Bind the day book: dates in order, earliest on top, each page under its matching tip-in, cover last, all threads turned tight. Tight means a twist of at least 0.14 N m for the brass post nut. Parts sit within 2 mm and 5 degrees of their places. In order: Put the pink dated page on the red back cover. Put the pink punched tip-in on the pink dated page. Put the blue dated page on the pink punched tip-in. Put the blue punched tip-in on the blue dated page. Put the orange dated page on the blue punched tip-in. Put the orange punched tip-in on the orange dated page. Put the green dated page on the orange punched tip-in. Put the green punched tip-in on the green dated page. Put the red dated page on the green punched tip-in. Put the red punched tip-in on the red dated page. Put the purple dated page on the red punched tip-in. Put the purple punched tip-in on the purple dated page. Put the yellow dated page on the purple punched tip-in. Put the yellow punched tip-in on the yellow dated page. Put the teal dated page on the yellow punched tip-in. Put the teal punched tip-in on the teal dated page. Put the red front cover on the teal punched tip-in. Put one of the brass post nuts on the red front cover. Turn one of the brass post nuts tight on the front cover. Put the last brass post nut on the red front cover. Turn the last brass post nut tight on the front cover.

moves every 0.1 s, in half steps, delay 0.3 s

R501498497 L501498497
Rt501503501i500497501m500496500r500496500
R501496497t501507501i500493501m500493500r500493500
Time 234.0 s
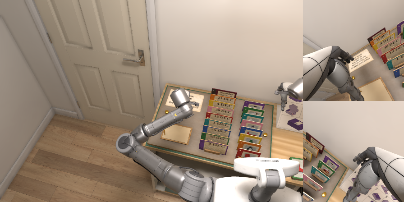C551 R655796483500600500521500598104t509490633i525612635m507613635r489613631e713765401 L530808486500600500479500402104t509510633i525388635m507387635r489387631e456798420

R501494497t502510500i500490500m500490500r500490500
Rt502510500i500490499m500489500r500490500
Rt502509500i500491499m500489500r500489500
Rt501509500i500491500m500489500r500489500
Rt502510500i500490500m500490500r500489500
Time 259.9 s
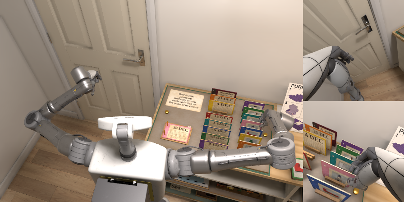C551 R642848481473596508530500596017t516534634i525568635m506567635r488568631e616757383 L400808531500600500485500401104t509510633i525388635m507387635r489387631e330798460

hold
hold
hold
R496496500
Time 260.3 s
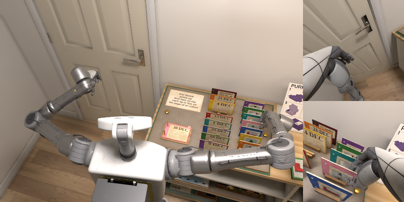C551 R642851481473596508530500595017t516534634i525568635m506567635r488568631e617758384 L400808531500600500485500401104t509510633i525388635m507387635r489387631e330798460

hold
hold
hold
Rt500502500i500497500m500497500r501496500
Rt500503500i500495500m500495500r501495500
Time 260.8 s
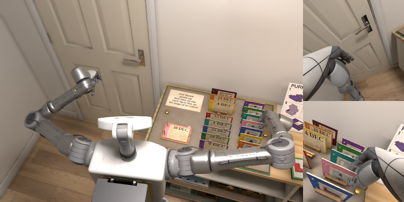C551 R642851481473596508530500595017t516534634i525568635m506567635r488568631e617758384 L400808531500600500485500401104t509510633i525388635m507387635r489387631e330798460

Rt500503500i500495500m500495500r500495500
Rt500503500i500495500m500495500r500495500
Rt500503500i500495500m500495500r500495500
Rt500503501i500495500m500495500r500495500
Rt500503501i500494500m500495500r500495500
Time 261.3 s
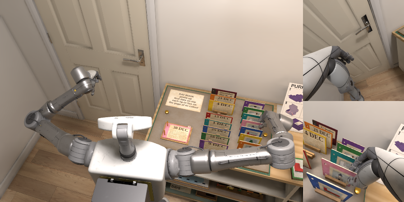C551 R642851481473596508530500595009t516537634i525563635m506562635r489562631e617758384 L400808531500600500485500401104t509510633i525388635m507387635r489387631e330798460

Rt501504500
Rt501506500m500500499
Rt501507498i499496499m500498499r500497500
Rt501515494i498492496m500495497r500496500
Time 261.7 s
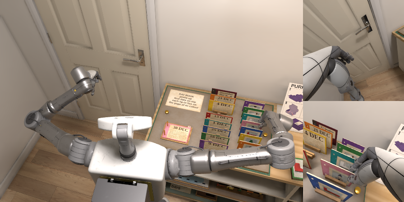C551 R642851481473596508530500595002t517540635i525558636m506558636r489557632e617758384 L400808531500600500485500401104t509510633i525388635m507387635r489387631e330798460

Rt502522491i497487494m500492497
Rt502523490i497486493m499492496
Ri496487494r500505500
Rr500505500
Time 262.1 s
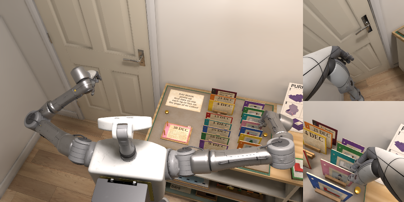C551 R642851481473596508530500595000t517542634i525556636m507557635r489552632e617758384 L400808531500600500485500401104t509510633i525388635m507387635r489387631e330798460

Ri497490496
Rt504521491r500503500
Rr500502499
Rr500501499
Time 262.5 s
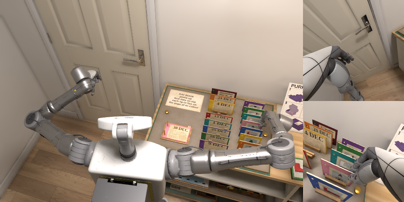C551 R642851481473596508530500595000t517543634i524556635m506557635r489556632e617758384 L400808531500600500485500401104t509510633i525388635m507387635r489387631e330798460

hold
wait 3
R498482496
R497466499
R496440506492500501500
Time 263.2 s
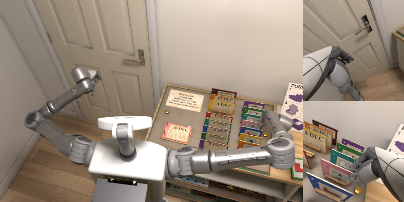C551 R642851481473596508530500595000t517543634i526556636m506557635r489558631e617758384 L400808531500600500485500401104t509510633i525388635m507387635r489387631e330798460

R492424517482500503500
R493416529474502505500
R492420536466504508500
R491422539462504508500e501510572
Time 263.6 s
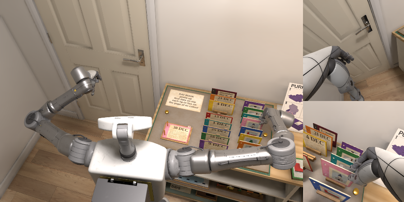C551 R641843482473596504530504595000t517543634i526556636m506557635r489558631e616756383 L400808531500600500485500401104t509510633i525388635m507387635r489387631e330798460

R488424538462504508500e498510586
R482424538464502507500
R471432534462502508500
R442452527464502507500
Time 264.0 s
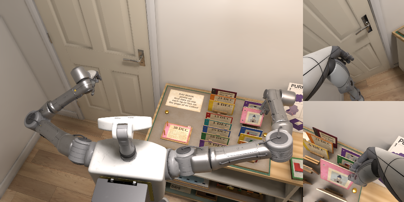C551 R640827488468593482531528591000t517543634i526556636m506557635r489558631e616757391 L400808531500600500485500401104t509510633i525388635m507387635r489387631e330798460

R413474520466502506500
R394492511469502505500
R389502507472502506500
R388508503475502507500
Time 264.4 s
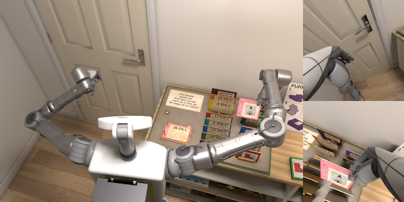C551 R634815493463585463531549581000t517543634i526556636m506557635r489558631e614758408 L400808531500600500485500401104t509510633i525388635m507387635r489387631e330798460

R386510504475502507500e487502545
R387510506475502507500e484502548
R387510506475502507500e482506554
R389510505475502507500e479508557
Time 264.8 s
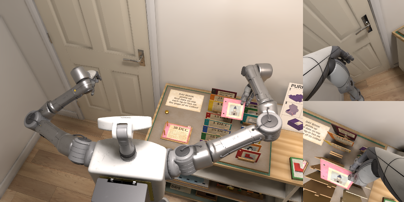C551 R609815495459573446531567567000t517543634i526556636m506557635r489558631e613758415 L400808531500600500485500401104t509510633i525388635m507387635r489387631e330798460

R388508503475502507500
R388508503476502506500
R390510502476502506500
R390510502475502507500
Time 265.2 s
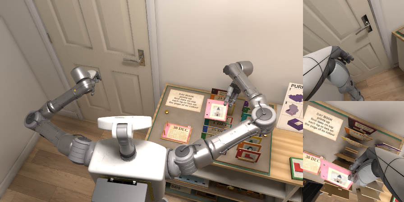C551 R589817495456562435529578555000t517543634i526556636m506557635r489558631e609759424 L400808531500600500485500401104t509510633i525388635m507387635r489387631e330798460

R391508504475504507500
R391510504476504506500
R392514501475502507500e455518567
R397530499472502506500e451524567
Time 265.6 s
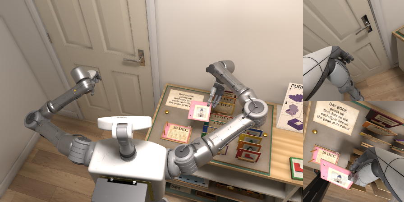C551 R562819496452546425526589537000t517543634i526556636m506557635r489558631e604761436 L400808531500600500485500401104t509510633i525388635m507387635r489387631e330798460

R407548497470504506500
R427574492468504507500
R450592489468504507500
R469596489473504507500
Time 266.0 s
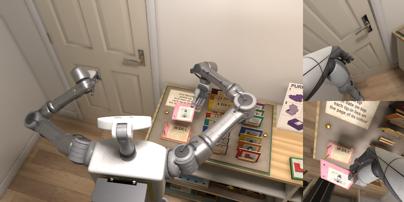C551 R540823496449529419523595519000t517543634i526556636m506557635r489558631e596765449 L399808531500600500485500401104t509510633i525388635m507387635r489387631e330798460

R480586489480502504500
R491564493490502502500
R498540494
R500520496
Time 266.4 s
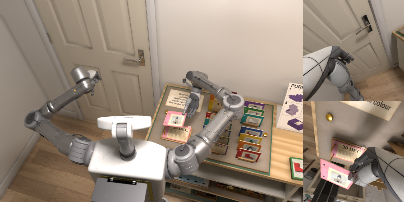C551 R530840495446508416519598497000t517543634i526556636m506557635r489558631e587779459 L400808531500600500485500401104t509510633i525388635m507387635r489387631e330798460

hold
hold
hold
hold
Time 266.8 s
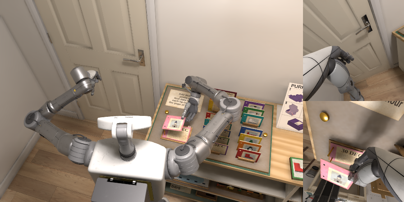C551 R529848494446505416518598494000t517543634i526556636m506557635r489558631e584786461 L399808531500600500485500401104t509510633i525388635m507387635r489387631e330798460

hold
R505498496
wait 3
R497504499504498498500
R494508501508496494500
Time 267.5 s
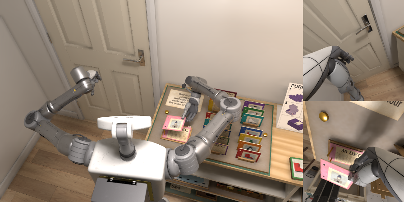C551 R530848494446506416518598495000t517543634i526556636m506557635r489558631e585786460 L399808531500600500485500401104t509510633i525388635m507387635r489387631e330798460

R492510501510496493500
R491512500510498493500
R495516498
R499520498504500498500
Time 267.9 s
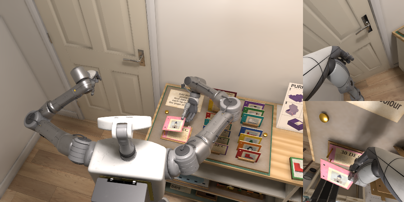C551 R529849494447509416520598497000t517543634i526556636m506557635r489558631e584786461 L400808531500600500485500401104t509510633i525388635m507387635r489387631e330798460

R499520498
R501516497
R501512497e492504506
R501510497
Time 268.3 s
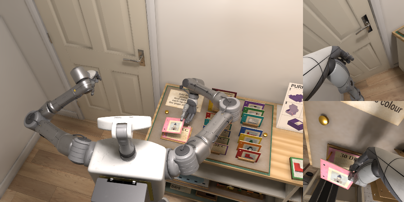C551 R528854494448514416523597502000t517543634i526556636m506557635r489558631e584787461 L399808531500600500485500401104t509510633i525388635m507387635r489387631e330798460

R499510498
R501510497
R501506497
hold
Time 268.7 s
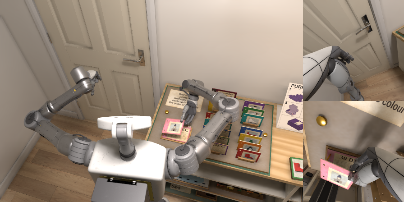C551 R528857494448514416523597502000t517543634i526556636m506557635r489558631e583787461 L399808531500600500485500401104t509510633i525388635m507387635r489387631e330798460

hold
hold
R501504497499500498500
R501512497498500496500
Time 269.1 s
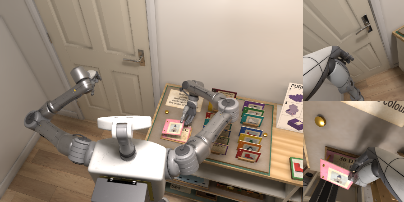C551 R528858494448514416523597502000t517543634i526556636m506557635r489558631e583789462 L399808531500600500485500401104t509510633i525388635m507387635r489387631e330798460

R499522498498500490500
R497526499496500486500
R497522499497500488500
R499516498499500492500
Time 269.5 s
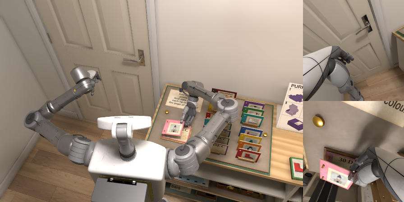C551 R528860494449515415525597502000t517543634i526556636m506557635r489558631e582789462 L399808531500600500485500401104t509510633i525388635m507387635r489387631e330798460

hold
R501500497499500498500
hold
hold
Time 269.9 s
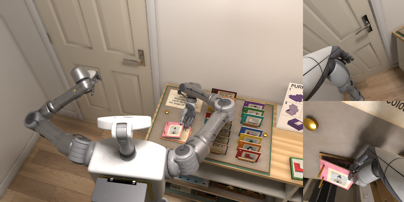C551 R527864495450517415533595500000t517543634i526556636m506557635r489558631e579791464 L399808531500600500485500401104t509510633i525388635m507387635r489387631e330798460

Rt503516494i498492497m500494497r500499499
Rt501505498i499497499m500498499r500499500
Rt500499500i500501500m500501500r500501500
hold
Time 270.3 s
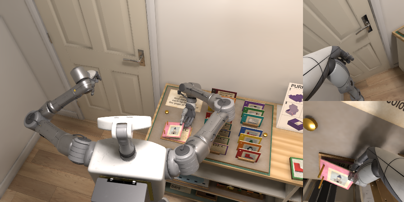C551 R527864495450517415533594499000t517543634i526556636m506557635r489557631e579791464 L399808531500600500485500401104t509510633i525388635m507387635r489387631e330798460

Ri500501500m500501500r500502500
Rt500500499i500501500m500501500r500502500
Rt500497500i500503500m500503500r500504500
Rt499493500i500509499m500507499r500507501
Rt499492500i499509499m500507499r500508501
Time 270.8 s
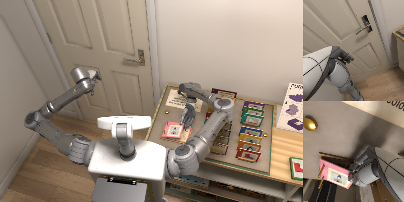C551 R527864494450517415533594499001t517541634i526558636m506559636r489558630e579791464 L399808531500600500485500401104t509510633i525388635m507387635r489387631e330798460

Rt499495500i499506500m500505500r500505501
hold
hold
hold
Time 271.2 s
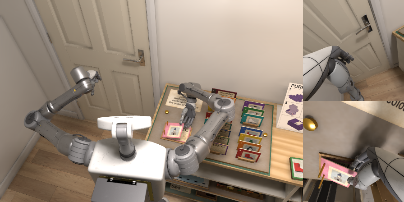C551 R527864495450517415533594499013t516536634i526565635m506565635r489565631e579791464 L399808531500600500485500401104t509510633i525388635m507387635r489387631e330798460

Rm501501500
hold
R501496497
Rm500502500
R499496498
R503494497m499500500
R515492494
